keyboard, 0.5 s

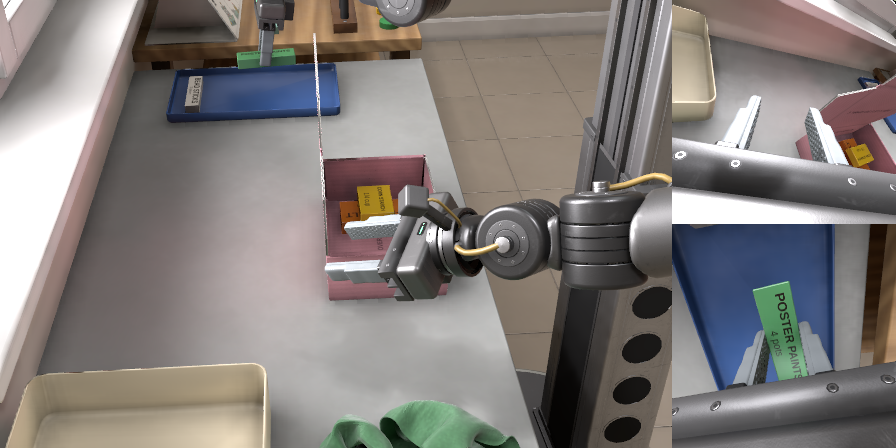R -154 702 1558, -16 99 -2, -15 -1 99, 33. L -1 582 773, -81 38 44, 37 -25 89, 50. Base. Camera 775, -1 58 82, 100 3 0

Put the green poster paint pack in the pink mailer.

R> d68 r14 s94 e2 x3
